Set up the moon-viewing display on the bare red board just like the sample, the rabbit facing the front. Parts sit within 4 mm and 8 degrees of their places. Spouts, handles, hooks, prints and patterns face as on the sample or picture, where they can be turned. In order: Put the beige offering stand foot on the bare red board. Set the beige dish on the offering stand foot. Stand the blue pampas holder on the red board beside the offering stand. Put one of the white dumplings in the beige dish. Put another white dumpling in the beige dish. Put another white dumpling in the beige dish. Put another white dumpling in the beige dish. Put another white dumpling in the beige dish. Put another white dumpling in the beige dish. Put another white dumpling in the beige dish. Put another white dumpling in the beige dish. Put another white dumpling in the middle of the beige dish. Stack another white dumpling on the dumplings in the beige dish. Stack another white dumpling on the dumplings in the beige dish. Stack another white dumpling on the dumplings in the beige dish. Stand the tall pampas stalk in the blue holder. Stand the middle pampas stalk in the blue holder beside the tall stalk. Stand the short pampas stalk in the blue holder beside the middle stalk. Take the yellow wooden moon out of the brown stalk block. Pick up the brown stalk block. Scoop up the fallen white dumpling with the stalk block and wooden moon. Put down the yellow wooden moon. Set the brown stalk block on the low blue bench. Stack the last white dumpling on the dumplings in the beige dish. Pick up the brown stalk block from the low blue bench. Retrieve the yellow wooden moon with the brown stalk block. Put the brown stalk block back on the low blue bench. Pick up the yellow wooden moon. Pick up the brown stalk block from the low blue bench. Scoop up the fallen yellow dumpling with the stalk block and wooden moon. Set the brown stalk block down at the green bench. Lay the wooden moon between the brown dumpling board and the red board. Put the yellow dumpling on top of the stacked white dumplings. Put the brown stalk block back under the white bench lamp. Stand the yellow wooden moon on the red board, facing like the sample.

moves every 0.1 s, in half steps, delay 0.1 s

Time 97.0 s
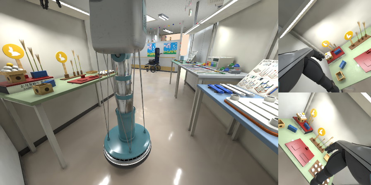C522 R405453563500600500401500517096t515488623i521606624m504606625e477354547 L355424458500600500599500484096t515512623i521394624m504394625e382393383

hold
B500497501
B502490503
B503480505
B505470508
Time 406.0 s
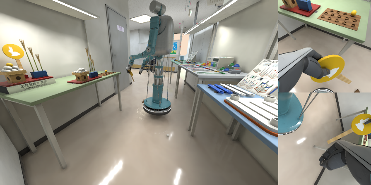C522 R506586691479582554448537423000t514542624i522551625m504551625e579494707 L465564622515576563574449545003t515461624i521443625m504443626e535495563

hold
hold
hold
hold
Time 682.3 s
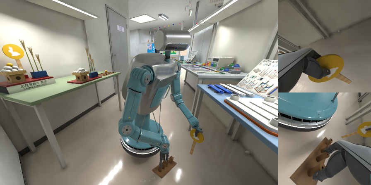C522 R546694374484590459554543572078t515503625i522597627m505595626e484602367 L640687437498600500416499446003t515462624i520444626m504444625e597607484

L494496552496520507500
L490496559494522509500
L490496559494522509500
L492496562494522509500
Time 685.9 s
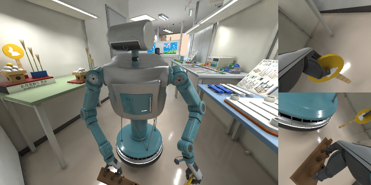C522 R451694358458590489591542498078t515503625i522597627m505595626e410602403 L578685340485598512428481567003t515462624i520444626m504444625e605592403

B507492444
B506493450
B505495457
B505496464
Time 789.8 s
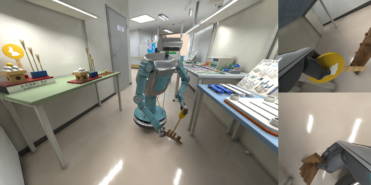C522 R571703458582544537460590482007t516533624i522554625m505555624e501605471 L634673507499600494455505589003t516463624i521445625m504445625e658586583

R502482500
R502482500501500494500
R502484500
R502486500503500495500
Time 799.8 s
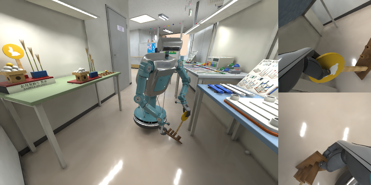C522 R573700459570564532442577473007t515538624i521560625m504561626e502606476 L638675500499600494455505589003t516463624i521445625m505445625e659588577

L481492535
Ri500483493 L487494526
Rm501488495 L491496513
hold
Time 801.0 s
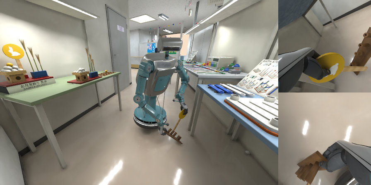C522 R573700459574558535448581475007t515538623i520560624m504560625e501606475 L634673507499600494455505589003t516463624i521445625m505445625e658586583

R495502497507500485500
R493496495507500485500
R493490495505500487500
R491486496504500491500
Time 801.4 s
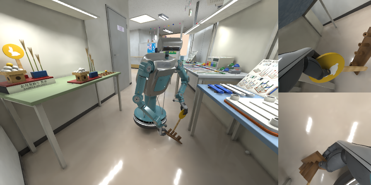C522 R573700459579549537456587478007t516538624i520560624m504559625e499605472 L634673507499600494455505589003t516463624i521445625m505445625e658586583

R494486499503500495500
R496486499503500495500
R498490500
hold
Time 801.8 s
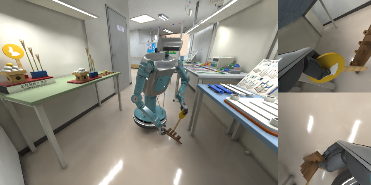C522 R571697458581546538459589480007t517537624i520559624m504559625e496604471 L634673507499600494455505589003t516463624i521445625m505445625e658586583

R500498500501500496500
hold
R500498500
Rt501530486i500484494
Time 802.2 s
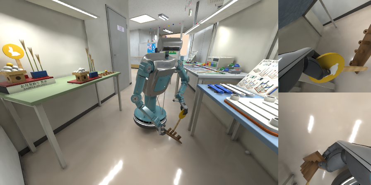C522 R571697458581545538460589480007t517537624i520559624m504559625e495604471 L634673507499600494455505589003t516463624i521445625m505445625e658586583

hold
R500496500
R500492500
R500486500
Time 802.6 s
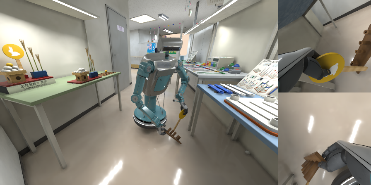C522 R571697458581545538460589480008t516536624i522558624m504558625e495604471 L634673507499600494455505589003t516463624i521445625m505445625e658586583

R500482500
R500480500
R500480502
R500482500
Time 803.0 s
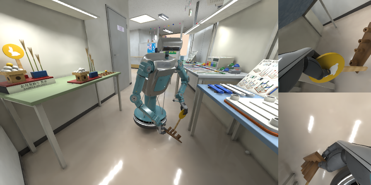C522 R571693458581545538460589480007t516536624i522558624m504559625e493603471 L634673507499600494455505589003t516463624i521445625m505445625e658586583

R500486500 Lt503477491m500507497
R500490500
Rt501531484i498486494
hold
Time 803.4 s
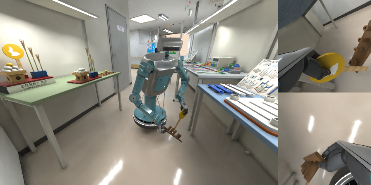C522 R571691458581545538460589480007t516536624i522558624m504559625e491602472 L634673507499600494455505589003t516463624i521445625m505445626e658586583

hold
R501498496t501530485
R501500476501508496500e506502501
R498502436501522496500e513504496
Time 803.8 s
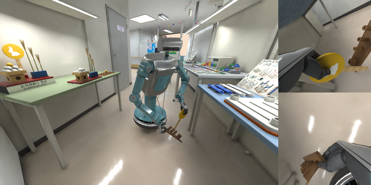C522 R571691457581545537460589480007t516537624i520559624m504559625e491602471 L634673507499600494455505589003t516463624i521445625m505445626e658586583

R493502391501536494500e517504485
R483500350497552493500e522504474
R464498323495566493500e524502472
R441496315495576493500e526502475 Le507498495
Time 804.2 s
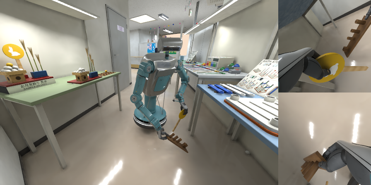C522 R569692431590542511458590492007t516537624i519559624m504559625e495603469 L634673507499600494455505589003t516463624i521445625m505445626e658586583

R419496323495582493500e526504481
R402496346493584493500e524504491
R392500376491582494500t500530485e525506499
R394506409491576496500e527508506
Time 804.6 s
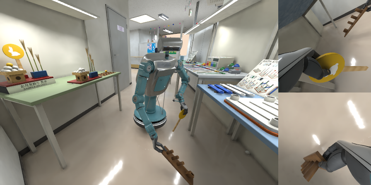C522 R551691394582538457464592512007t516537624i519559624m504559625e500604464 L634673507499600494455505589003t516463624i521445625m505445626e658586582

R402510441492566498500e529508510
R417512467494556499500e528508512
R436514483494546501500
R455514493494534501500
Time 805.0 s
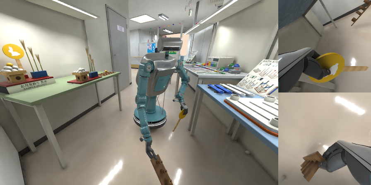C522 R531693381555535424472593523007t515537624i519559624m504559625e506605465 L634673507499600494455505589003t516463624i521445625m505445626e658586582

R472508498496522499500
R486502499496512499500
R496498501
hold
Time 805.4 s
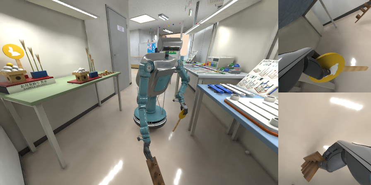C522 R525695380543534416475594525007t515537624i519559624m504559625e509606466 L634673507499600494455505589003t516463624i521445625m505445626e658586582

Rt500529486m501489495
hold
R502498500496500499500 B500500502
B501498511
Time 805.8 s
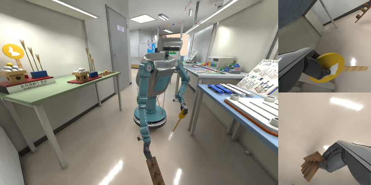C522 R525695380543534416475594525007t515537624i519559624m504559625e509606466 L634673507499600494455505589003t516463624i521445625m505445626e658586582

B502496524
B504495537
B505493548
B505491558
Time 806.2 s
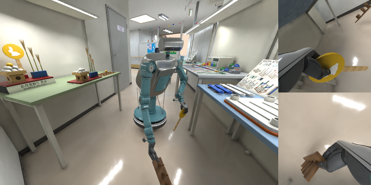C522 R540695377550533420473594522007t515537624i519559624m504559625e515606463 L637673513500600494448505585003t516463624i521445625m505445626e656586589

B506490565
B507490571
R500498500 B507489574
Rt499530485i501486495 B507489574
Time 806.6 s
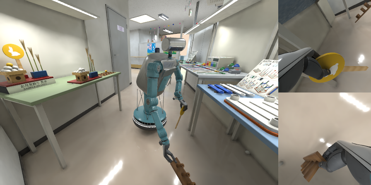C522 R574695377565533432469594516007t515537624i519559624m504559625e531606455 L642673529501600494431505573003t516463624i521445625m505445626e645586606

B507490572
R500498500496498499500 B506491567
B505491560
B505492552
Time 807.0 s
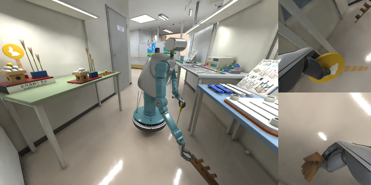C522 R610695383579533448466594508007t515537624i521559624m504559625e552606451 L643673547502600494417505556003t516463624i521445625m505445626e630586624

B504494541
B503496529
B501498516
B501498508
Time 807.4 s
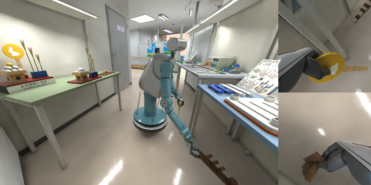C522 R628695390584533457466594504007t515537624i521559624m504559625e564606450 L642673557503600495412505546003t516463624i521445625m505445626e619586632

B503497511
B506494523
B510491538
B513489551
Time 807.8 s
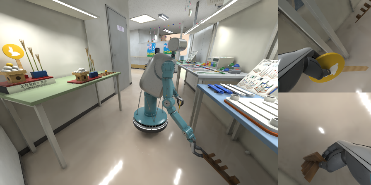C522 R637695393586533462465594502007t515537624i521559624m504559625e569606450 L642673560503600495409505542003t516463624i521445625m505445626e615586634

Ri499487495m501488494 B515487560
R500496502 B517485567
B519483571
B519483573
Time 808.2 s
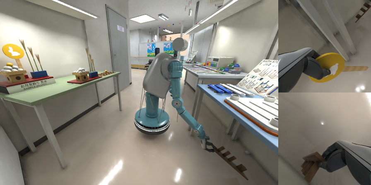C522 R668695407592533479466594496008t515537624i521559624m505560625e589606450 L642673572504600495403505524003t516463624i521445625m505445626e602586639

B519484572
B518485568
B516487561
Rt501530485i499487496 B513489553
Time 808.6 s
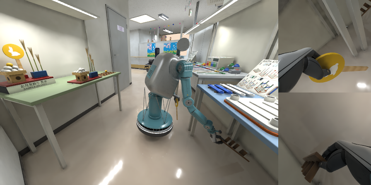C522 R699695429594533499467594488008t515537624i521559624m505560625e613606454 L638673585505600496400505502003t516463624i521445625m505445626e585586642

B510491542
B507493529
R500498500500500498500 B504496515
hold
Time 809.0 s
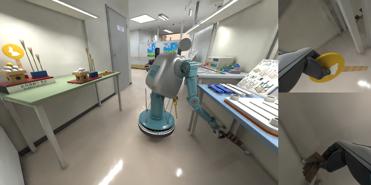C522 R714695444594533510469594485008t515537624i520559625m505560624e627606460 L635673592505600497401505491003t516463624i521445625m505445626e575586642

hold
Lm500508496
hold
hold
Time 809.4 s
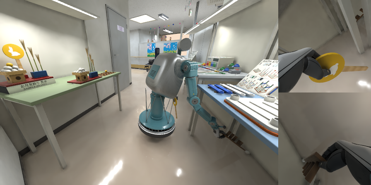C522 R714695444594533510469594485008t515537624i520559625m505560624e628606460 L635673592505600497401505491003t516463624i521445625m504445626e574586642

R500498502500502498500
R499500506502504498500
R497500514503506496500
R496500518505508497500
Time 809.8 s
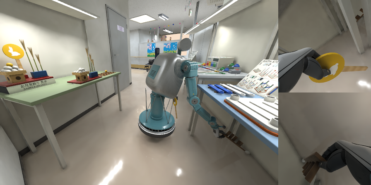C522 R714695445594533509468594486008t515537624i520559625m505560624e628606461 L635673592505600497401505491003t516463624i521445625m504445625e574586642

R494498519505510497500
R494498517505510497500
R495500515505508497500
R498500510
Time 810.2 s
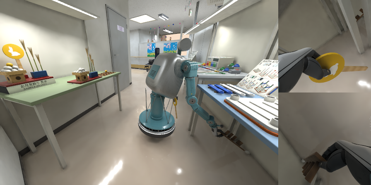C522 R713695448594533503468594491008t515537624i520559625m505560624e627607466 L635673592505600497401505491003t516463624i521445625m504445625e574586642

R499498506500502498500
R500498502
hold
hold
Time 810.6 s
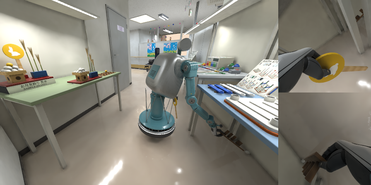C522 R713696449594533502467594492008t515537624i520559625m505560624e626607468 L635673592505600497401505491003t516463624i521445625m504445625e574586642

B501500500
B509496500
R500498500 B523490500
B534485500
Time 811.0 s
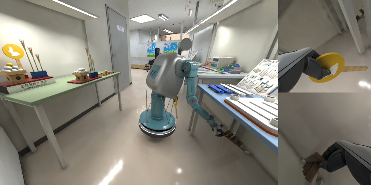C522 R715695449595533502468594492008t515537624i520559625m505560624e628607467 L638673591505600497401505491003t516463624i521445625m504445625e575586642

Rt502531485i500487495m500488495 B536484500
B529488500
B514494500
hold
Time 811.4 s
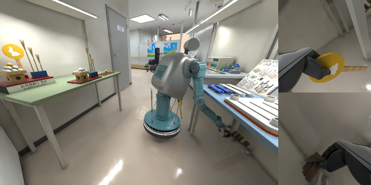C522 R731696447594533502467594492008t515537624i521559625m505560624e643607465 L653673589505600497401505491003t516463624i521445625m504445625e591586640

hold
hold
hold
hold
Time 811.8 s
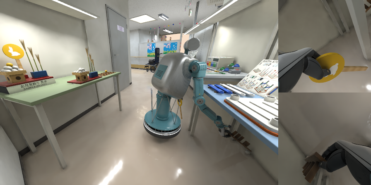C522 R730696447594533502467594492008t515537624i521559624m505560624e644607465 L653673589505600497401505491003t516463624i521445625m504445625e591586640

hold
R500500500
R502502500500500498500
R504504501
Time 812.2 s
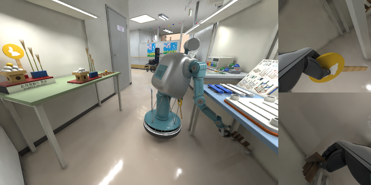C522 R730696447594533502467594492008t515537624i521559624m505560624e644607465 L653673589505600497401505491003t516463624i521445625m504445625e591586640

R506504499500500500500
R504504499
R504504501500500500500t503531484
R502504500502500502500
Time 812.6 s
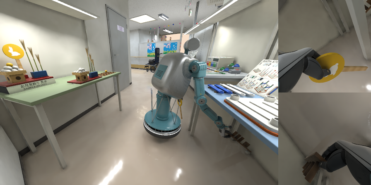C522 R731698446594534502466594492008t515537624i521559624m505560625e647606464 L653673589505600497401505491003t516463624i521445625m504445625e591586640

R502502500
R494502501
R485500503
R477498504
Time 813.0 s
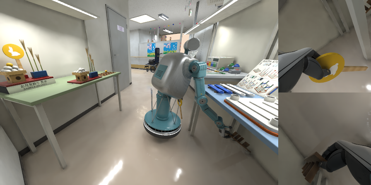C522 R730699447593536503464593493007t515537624i521559625m505560625e648606464 L653673589505600497401505491003t516463624i521445625m504445625e591586640

R475498505
R474500507
R475500505
R475498505
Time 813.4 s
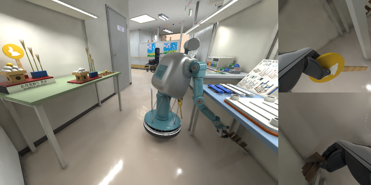C522 R725699448593536502464593493007t515537624i521559625m505560625e642607465 L653673589505600497401505491003t516463624i521445625m504445625e591586640

R472498507
R472498509
R472498509
R472498509
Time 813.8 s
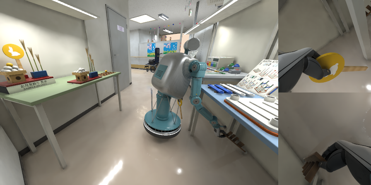C522 R719699449593536503464593493008t515537624i521559625m505560625e636608467 L653673589505600497401505491003t516463624i521445625m504445625e591586640

R472498507 Lt502478491
R472498509
R473496511499500496500
R473492511499500494500e465498499
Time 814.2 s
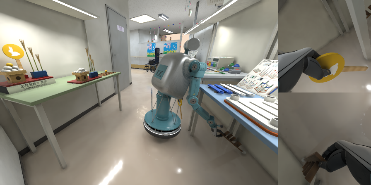C522 R713699451593536502464593493008t515537624i521559625m505560625e630608468 L653673589505600497401505491003t515463624i521445625m504445625e591586640

R473492511500500492500e463496491
R475494511e467496489
R480494510499500494500e475496495
R489494506e484498497
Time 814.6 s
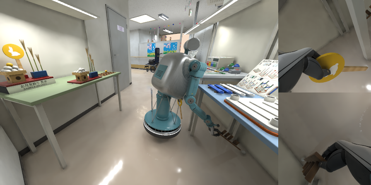C522 R708697453594533502467594492008t515537624i521559625m505560625e623607468 L653673589505600497401505491003t515463624i521445625m504445625e591586640

Re493500496
R500498500
hold
hold
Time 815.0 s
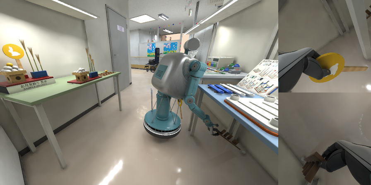C522 R707697453595533502468594492008t515537624i521559625m505560625e621607468 L653673589505600497401505491003t515463624i521445625m504445625e591586640

hold
R511498494
R523496488500500498500t504531485
R538494481
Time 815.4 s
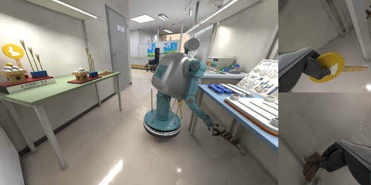C522 R708697452595533502468594492008t515537624i521559625m505560625e622607468 L653673589505600497401505491003t515463624i521445625m504445625e591586640

R546494477
R550494473
R548494473500500500500
R547496477
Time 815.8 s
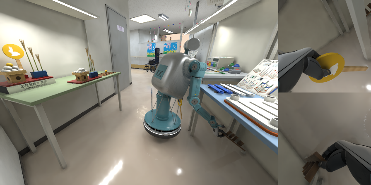C522 R718696448594533502467594492008t516537624i521559625m505560625e630607464 L653673589505600497401505491003t515463624i521445625m504445625e591586640

R545500480
R535504487500500500500
R526508493
R516510499502500502500
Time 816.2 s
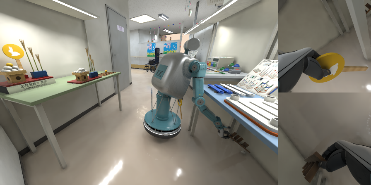C522 R726697444594534502466594493008t516537624i521559625m505560625e640607460 L653673589505600497401505491003t515463624i521445625m504445625e591586640

R511510498502500502500
R491506502
R472502509
R442500515
